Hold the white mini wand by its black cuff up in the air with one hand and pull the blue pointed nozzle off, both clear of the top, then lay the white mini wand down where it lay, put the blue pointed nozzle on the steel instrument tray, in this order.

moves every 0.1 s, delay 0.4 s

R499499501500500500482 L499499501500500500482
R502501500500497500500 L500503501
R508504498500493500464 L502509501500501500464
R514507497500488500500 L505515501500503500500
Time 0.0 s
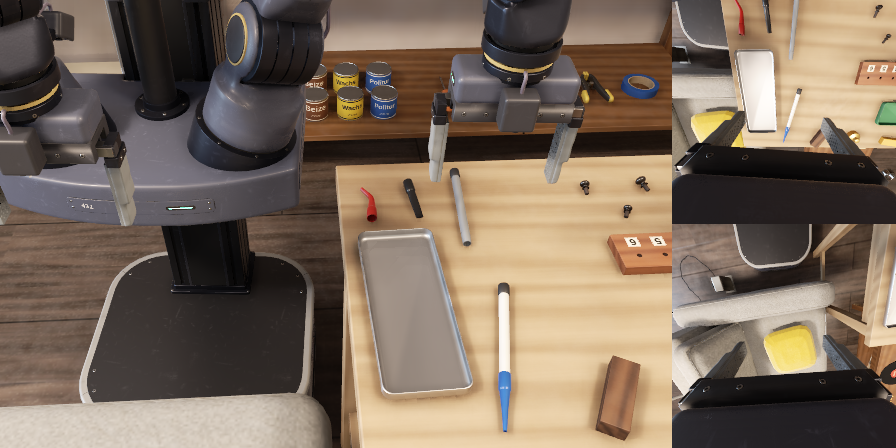C544 R437614365500600500600500499110e386544423 L543616384500600500600500499110e511541454

R519510496500484500460 L507520501500504500460
R522511494499481499469 L509526502500504500473
R523512494499481499465 L510530502499504500469
R522511495500481500500 L510530502499504499500
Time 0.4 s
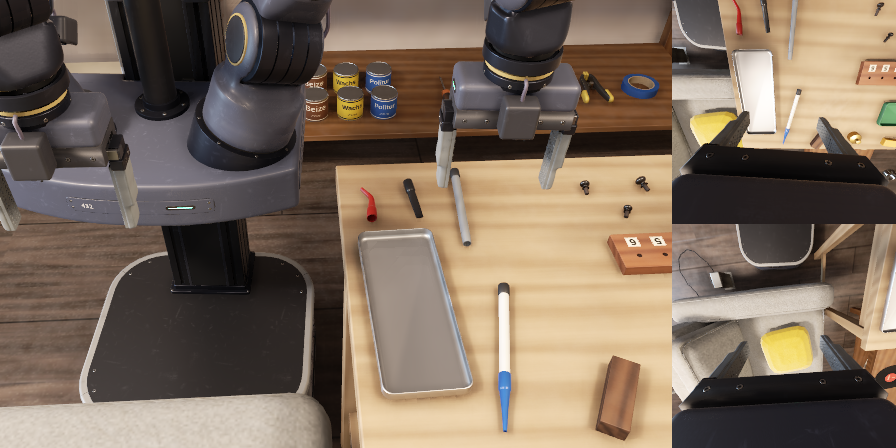C544 R440615364500600500600500509087e388545421 L544620384500600500600500497083e512541453

R522510495500481500500 L510530502500505499500
R523511494500481500500 L510529501500505500500
R522511494500481499500 L509526501500504500500
R519510495500483499500 L507521502500503499500
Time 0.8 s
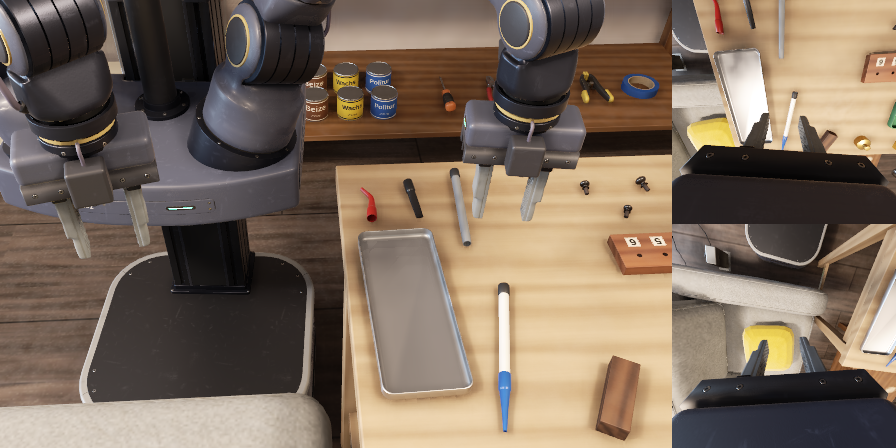C544 R449620361500600500594500533038e393549417 L548631384500600500600500492037e514542450

R515507496499487500500 L505516502500502499500
R509504499499492500500 L503509501
L501503501499501500500
R499500501
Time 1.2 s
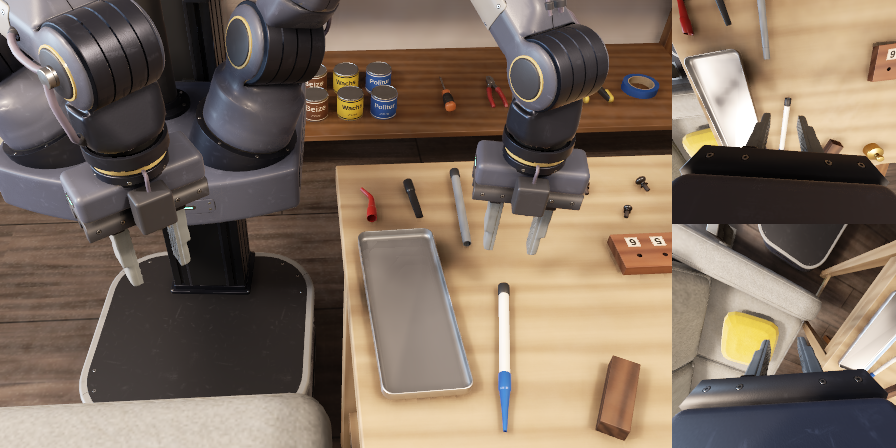C544 R460626358500600501579499561038e401556409 L553645385500600500599500484037e518546443

R499499501
hold
hold
hold
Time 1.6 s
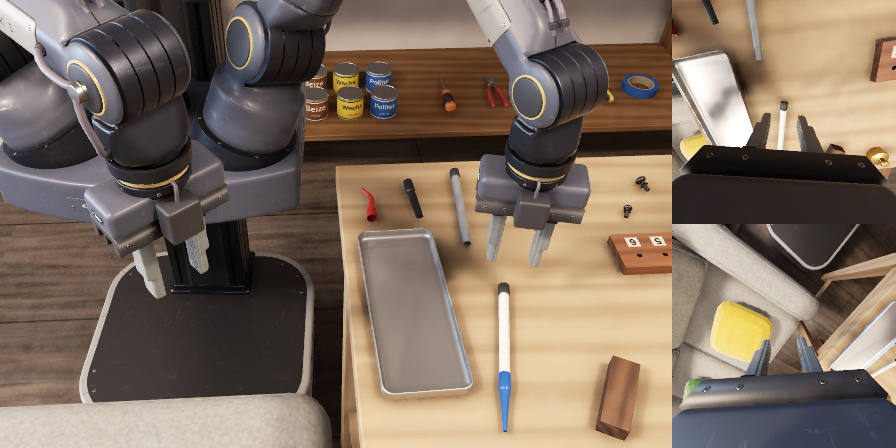C544 R463627358500600500574500567038e403558408 L554647385500600500599500483037e519546442

R498499502 L499498502
hold
L499498501
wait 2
R499499501500486500500 L499511501
R499499501500471500500 L499524501
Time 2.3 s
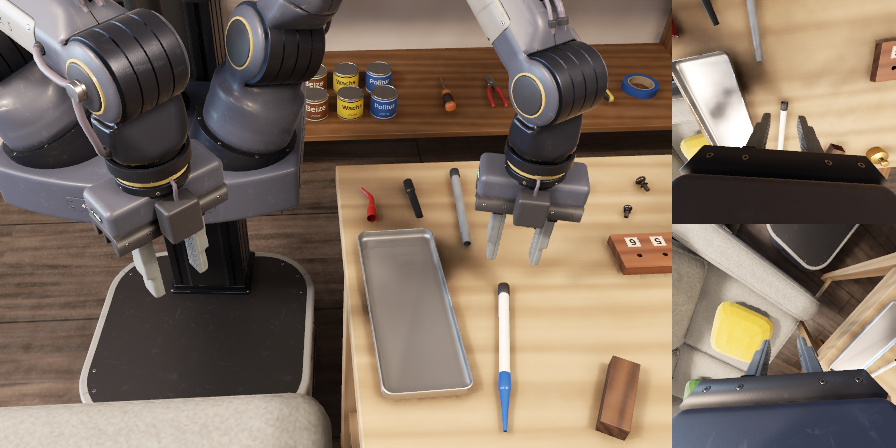C544 R463627358500600500575500567038e403558409 L554647385500600500599500483037e519546442

R499499500500463500500 L499530500
R499499501500459500500 L500530500
R499499501500461500500 L499524500
R499500502500466500500 L499515501
R499500501500480500500 L499506501
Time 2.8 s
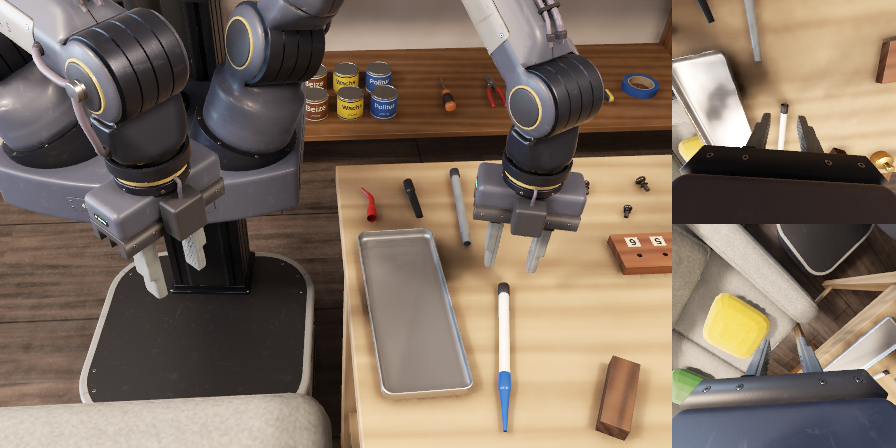C544 R463627358500600500553500585038e402559407 L553654385500600500599500483037e521549438

R499499501
hold
L500499501500500500462
hold
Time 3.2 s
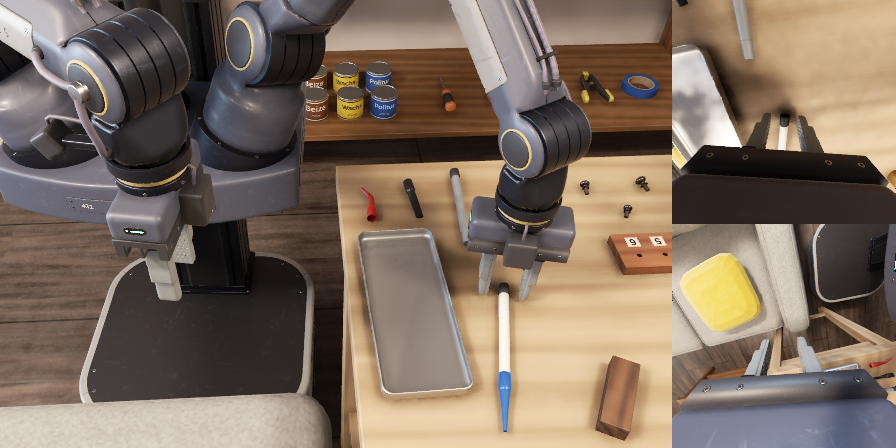C544 R463627358500600500502500600038e400560405 L554663385500600500599500483037e524551435

L499499501
hold
hold
hold
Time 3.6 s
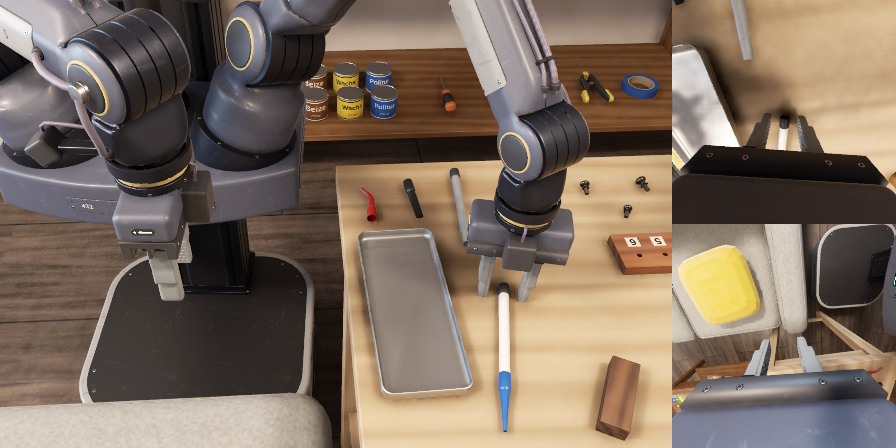C544 R463627358500600500500500600038e400560405 L554664385500600500599500483037e524552434

hold
hold
R501500501500496499500 L499491500
R503502500500492499500 L497482500
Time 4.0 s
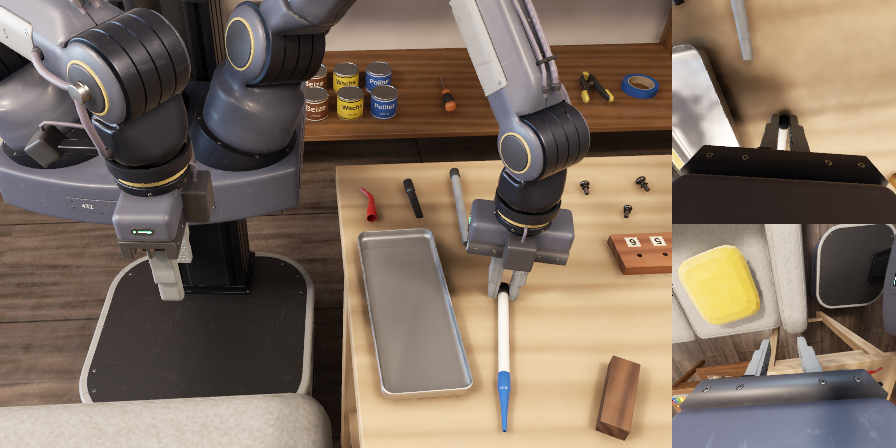C544 R463627358500600500500500600038e400560405 L554664385500600500599500483013e524552434

R505503499500488500500 L486475500500504500500
R506503499500485500500 L473473500500509500500
R507504499499483500500 L462477499500513500500
R507504498499483500500 L455483498500515500500
R509504498500483500500 L452486498500516500500
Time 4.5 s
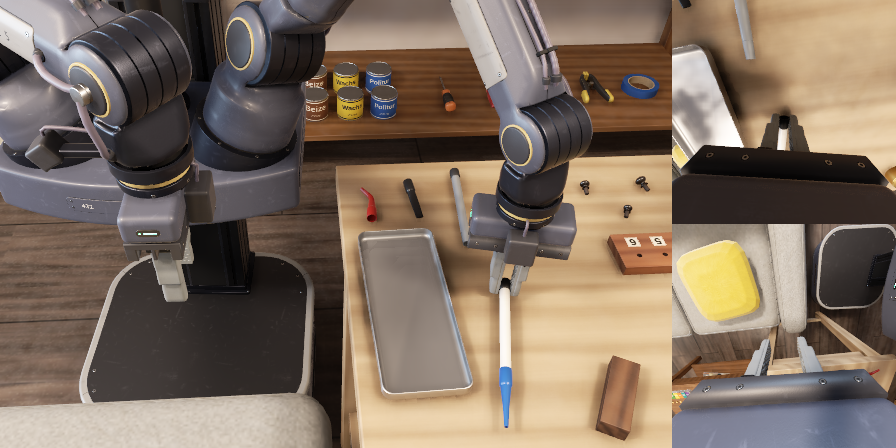C544 R463627358500600500495500600038e401561404 L553660385500600500599500483013e523550436

R508504498500483500500 L453487498500516500500
R508504499500482500500 L452486498500517501500
R508504499500483500500 L452486498500516501500
R508504498500483499500 L454487498500515500500
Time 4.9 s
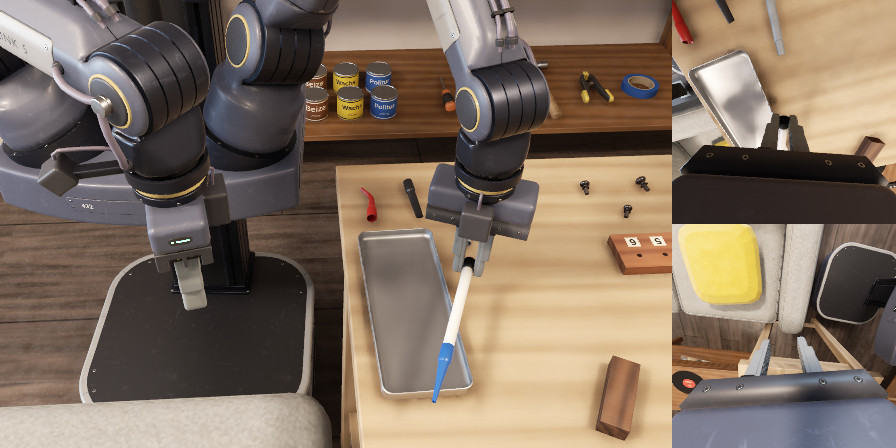C544 R467629356500600500468500595038e404565402 L536650384501600500593499463013e515544444

R507504498500484499500 L456488498500515500500
R505503499499487500500 L463490499500513500500
R504502500499490500500 L472492499500509500500
L484495500500505501500
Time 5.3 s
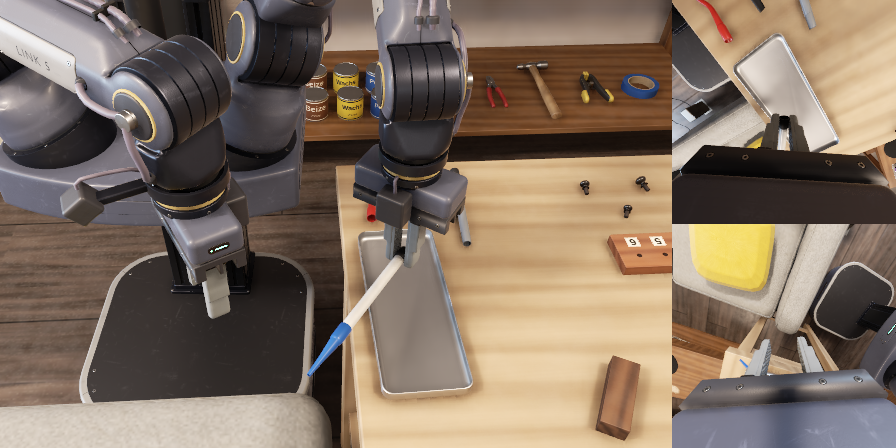C544 R471631355500600501445499583038e408569400 L516644382500600500581500442013e512542448

R500500501
R499499501500500500500
hold
R500501501
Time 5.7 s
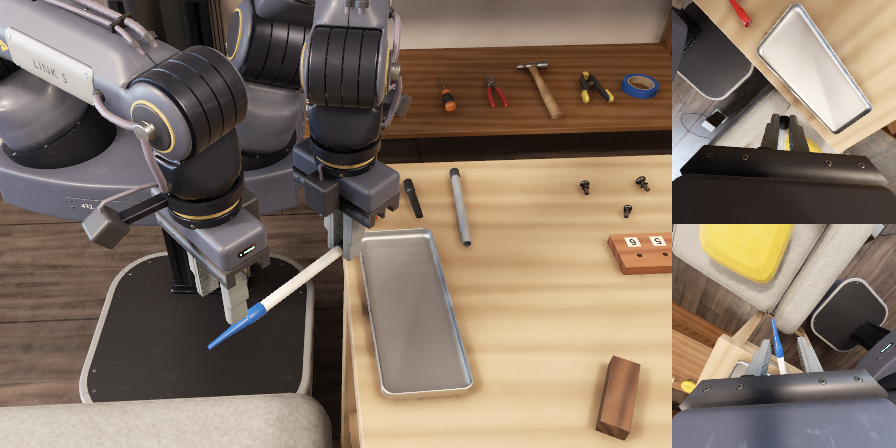C544 R474633355500600500430500572038e409570399 L502641381501600500570499429013e511541448

R503508504
R506515507
R507517508
R505514507
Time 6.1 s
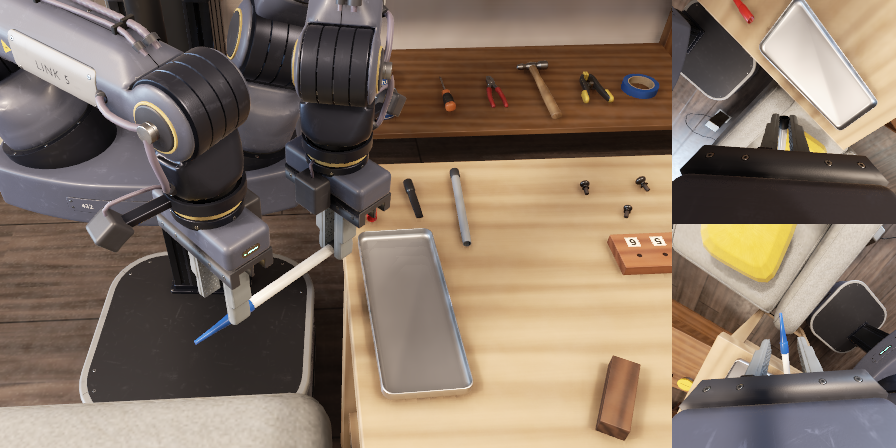C544 R474633355500600500430500572038e409570399 L502641381500600500570500429013e511541448

R502507505
hold
R500499501
R500499501500500500462
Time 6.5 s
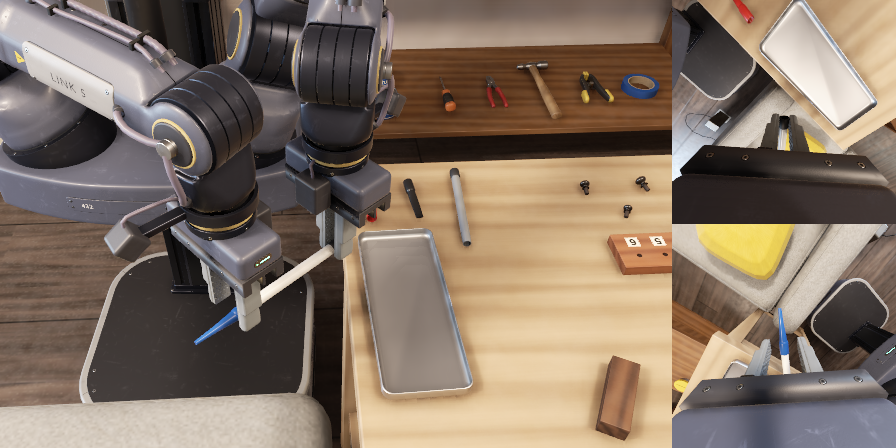C544 R476638357500600500430499572038e411572399 L502641381500600500570500429013e511541448

hold
hold
hold
hold
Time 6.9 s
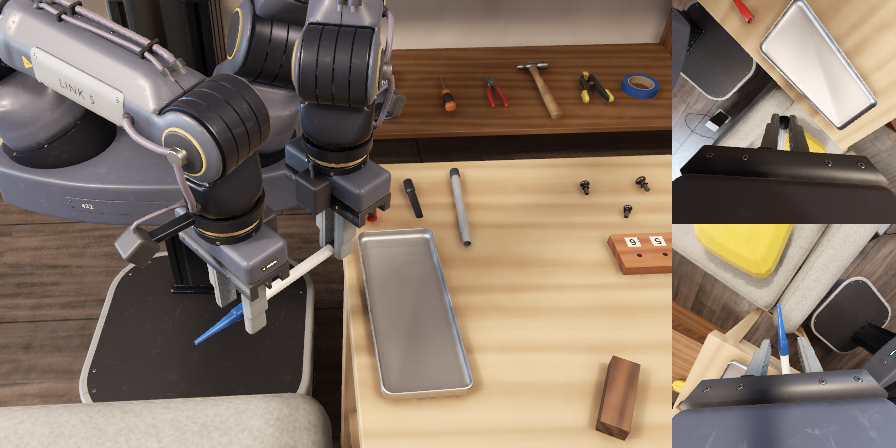C544 R477640358500600500430500572038e411572399 L502641381500600500570500429013e511541448

hold
hold
hold
hold
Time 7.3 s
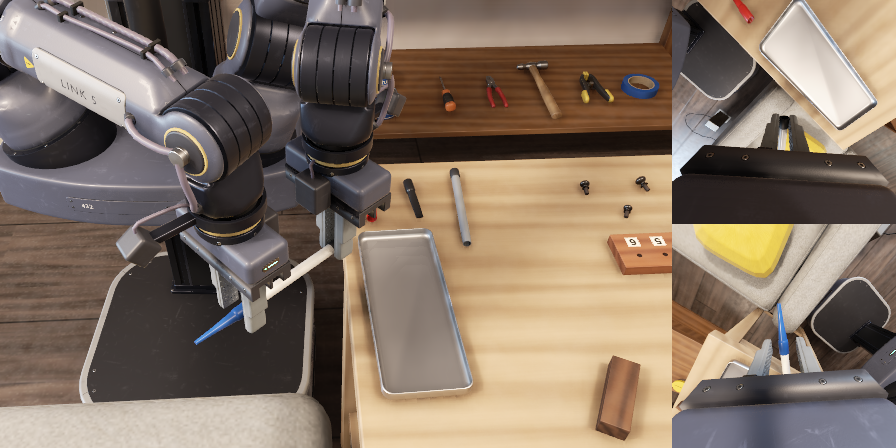C544 R477640358499600500430499572019e411572399 L502641381500600500570500429013e511541448

hold
R495499497
R491499493
R486499488
R483500485499500500500
R483499485
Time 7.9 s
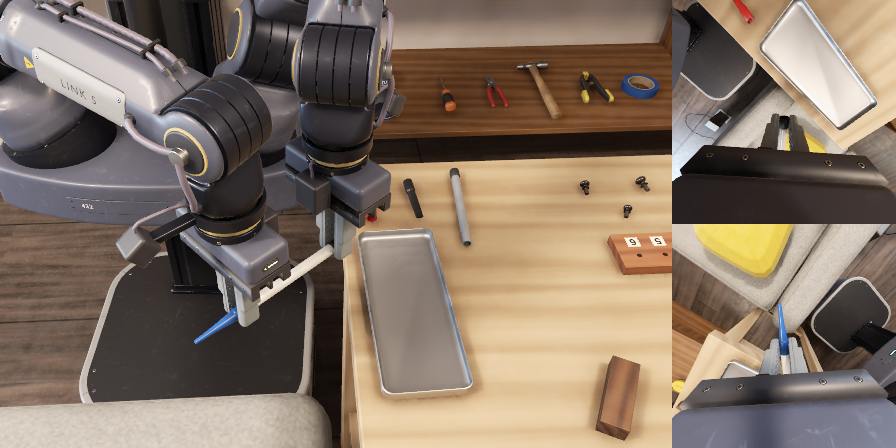C544 R477640358500600500430499572013e411572399 L502641381500600500570500429013e511541448

R485499488
R491499493
hold
R499499501
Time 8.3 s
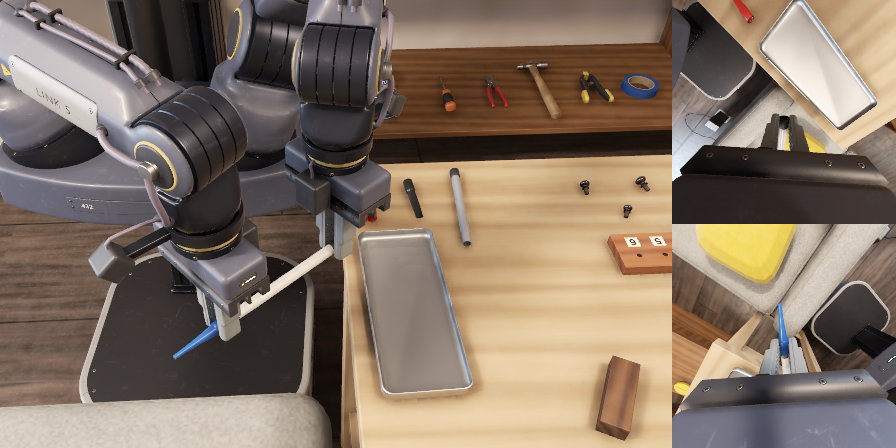C544 R472640352500600500430500571013e409572397 L502641381500600500570500429013e511541448

hold
L501500501
L510502502500496500500
L522505502500492500500
L535509503500488500500
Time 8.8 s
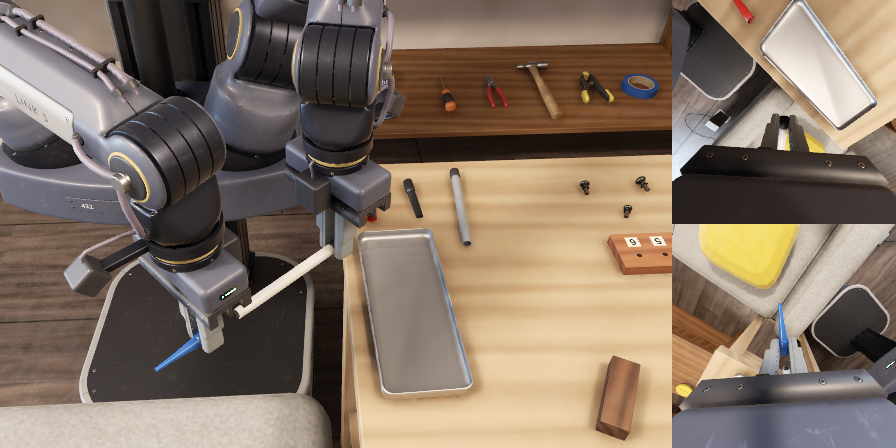C544 R469640350500600500430500571013e406573396 L502641381500600500570500429013e511541448

L544511503500485499500
L548512504500483499500
L550513504500482499500
L549513504500482500500
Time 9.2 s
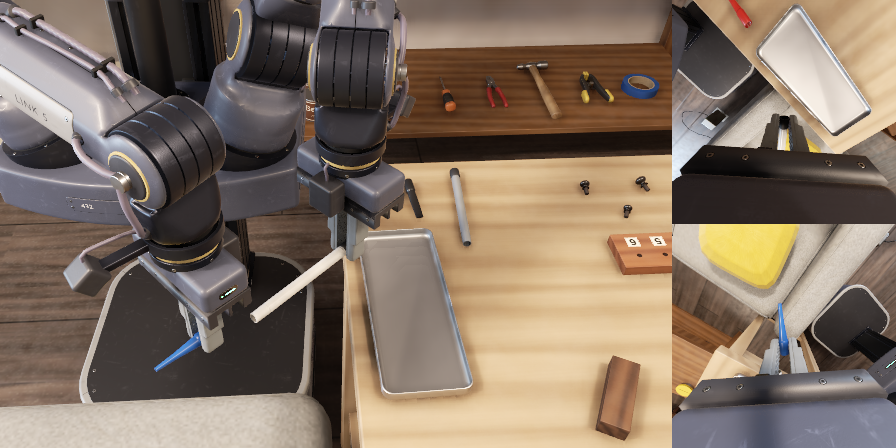C544 R469640350500600500430500571013e406573396 L508642382499600500575500434013e512542448

L550513504500483500500
L549514504500483499500
L545516504499484499500
L534520503499488499500
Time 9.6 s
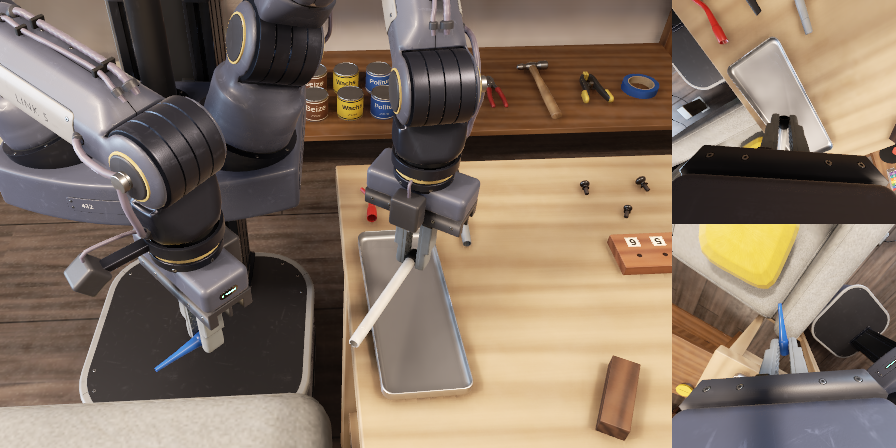C544 R469640350500600500430500571013e406573396 L529648383500600500590500456013e515544444

L519523502500493499500
L509520501
L502513501500499500525
L499506501
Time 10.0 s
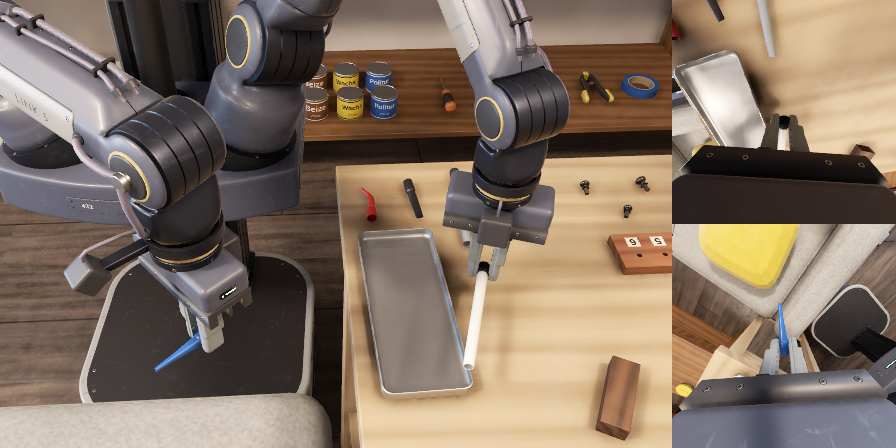C544 R469640350500600500430500571013e406573396 L550656384500600500598500479013e521549438

hold
hold
hold
hold
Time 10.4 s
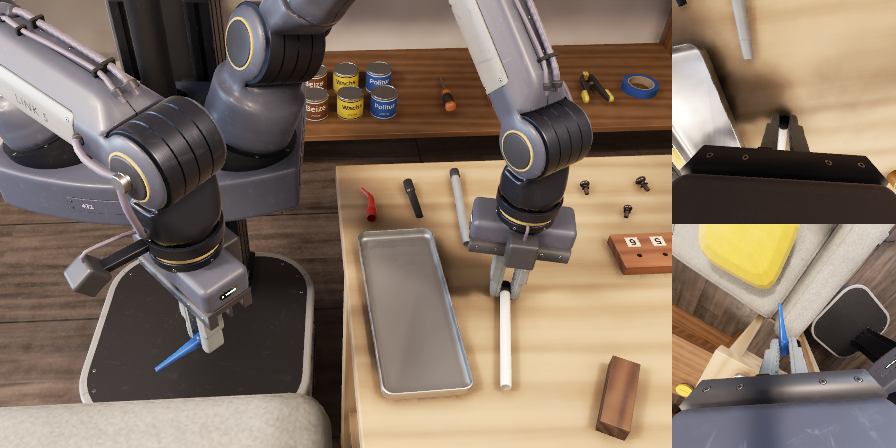C544 R469640350500600500430500571013e406573396 L554663385500600501599500483013e523552434

hold
hold
R510501508500499500500 L499488501
R521503516499497499500 L500476501
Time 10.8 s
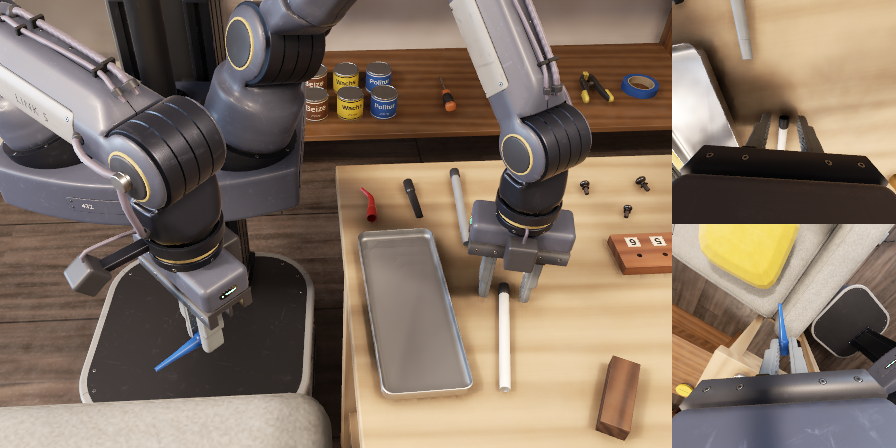C544 R469640350500600500430500571013e406573396 L554664385500600500599500483038e523552434

R532505525498495499500 L507465502
R539506530498494498500 L515460502
R544507533499494498500 L527462503
R543506531498494498500 L533469504
R543507531498494498500 L531477503
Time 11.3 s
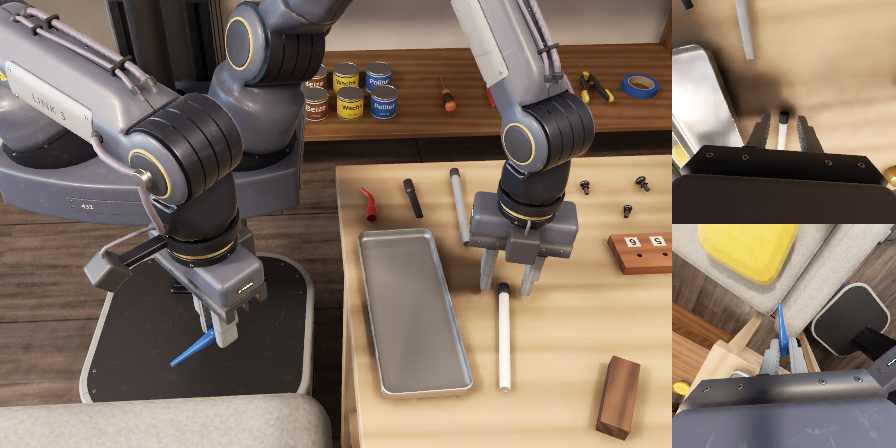C544 R474641353500600500429500570013e409573397 L554659385500600500599500483038e522550436

R543507532499494497500 L523484503
R543507532499494497500 L512492502
R543507532498494497500
R543511532498494498500
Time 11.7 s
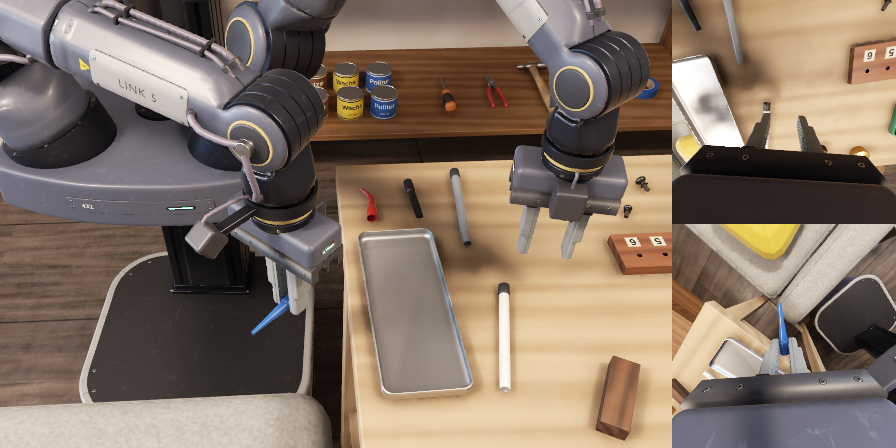C544 R492644366503600497423504563013e421575402 L564643385500600500599500483038e521548440

R538516528499495498500
R526524519499496498500
R513529511
R504524504
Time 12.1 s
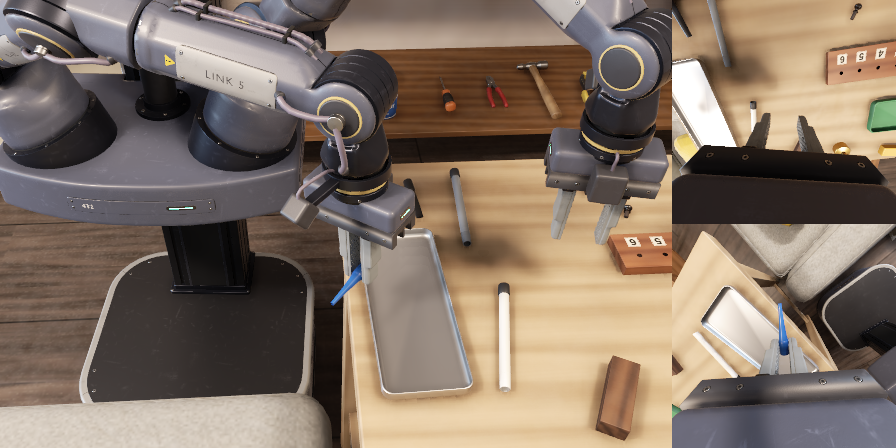C544 R514648381507600496417508555013e438584412 L571639386500600500599500483038e523549439

R500516502
R499507501
hold
hold
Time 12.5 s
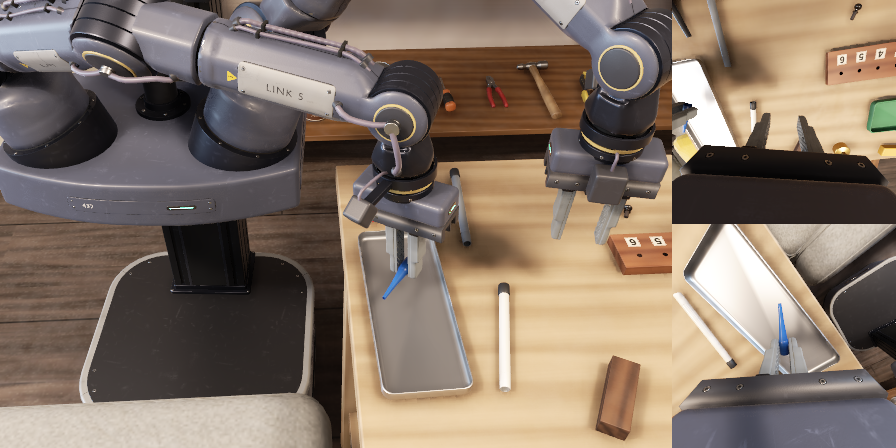C544 R524659388509600495414510551013e444592415 L571640386500600500599500483038e523549439

hold
R498499501500500500510
R498499501500500500508
R499499501
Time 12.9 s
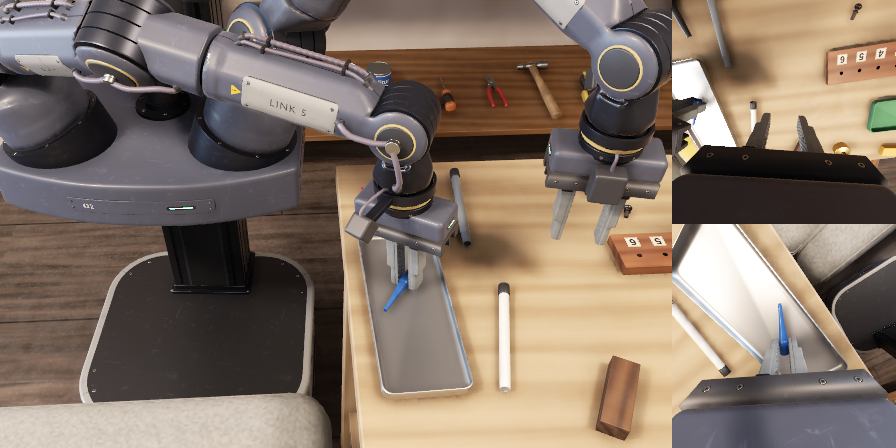C544 R524662388509599495414510551013e445592415 L571639386500600500599500483038e523549439

hold
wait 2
R499495501
R499486501
R496475501
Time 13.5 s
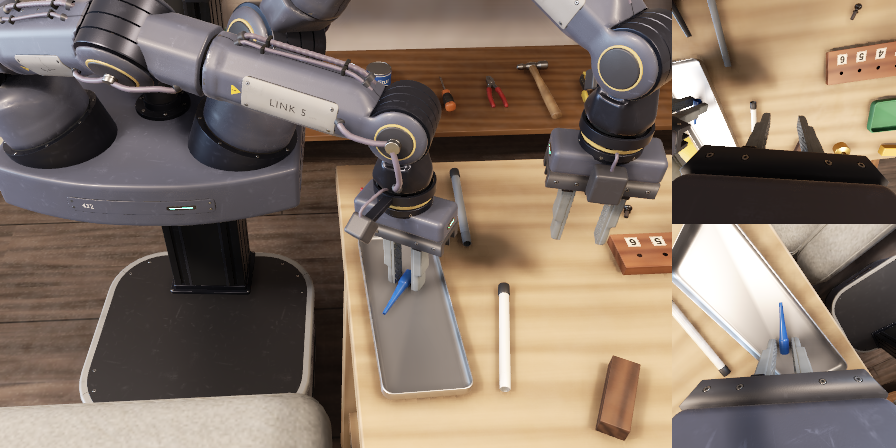C544 R524662388509600495414510551021e445592415 L571640386500600500599500483038e523549439

R492467502
R486465502e486478496
R479467502e479473492
R476472502
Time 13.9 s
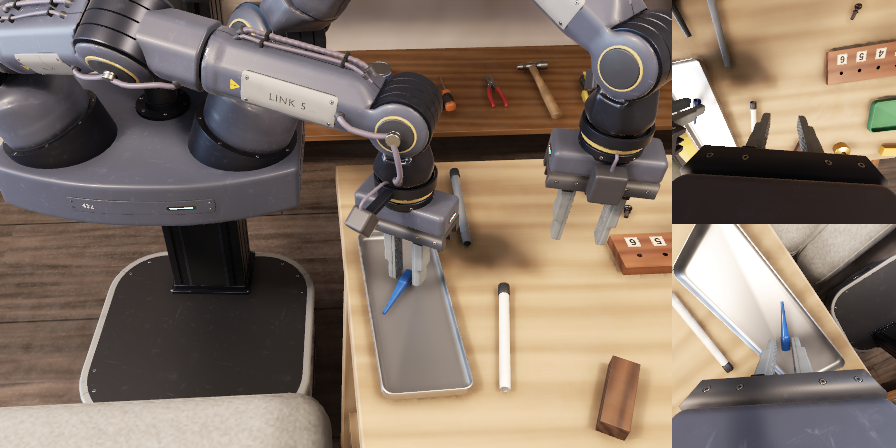C544 R523656388509599495414510551021e444590415 L571640386500600500599500483038e523549439

R479479502
R486487502
R494494502
hold
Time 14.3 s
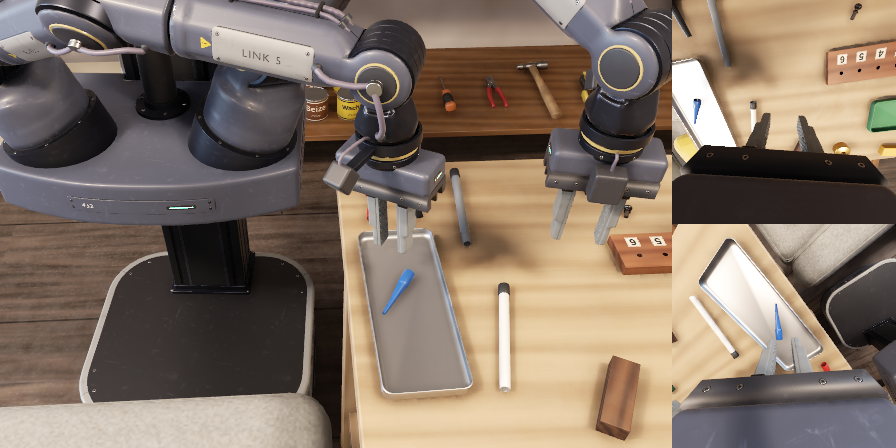C544 R516643388509599495414510551021e435578413 L571639386500600500599500483038e523549439

R499499501
hold
hold
hold
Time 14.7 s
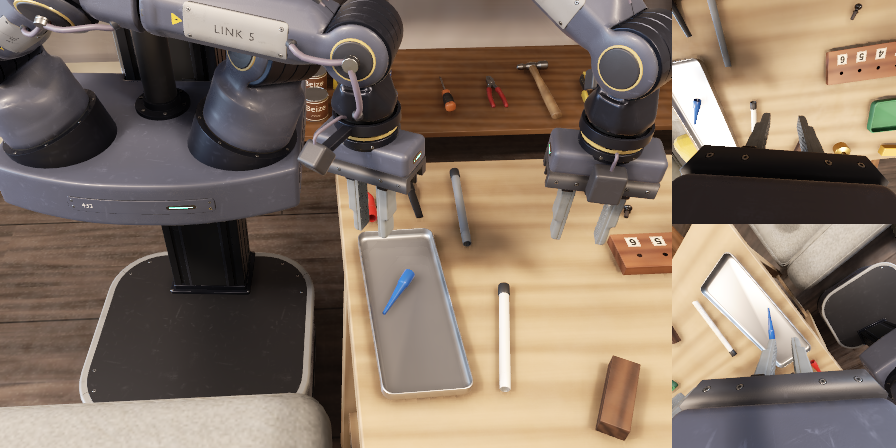C544 R513640389509599495415510551021e432574412 L571640386500600500599500483038e523549439

hold
hold
hold
hold
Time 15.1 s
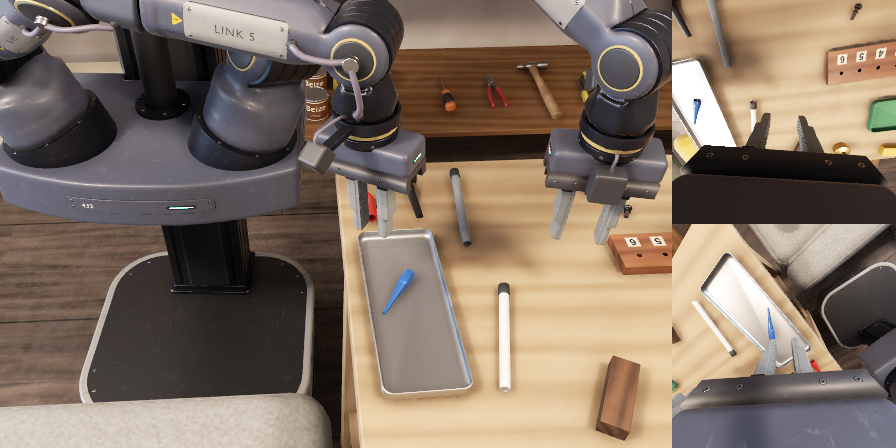C544 R513640389509600495414510551021e432574412 L571640386500600500599500483038e523549439

hold
hold
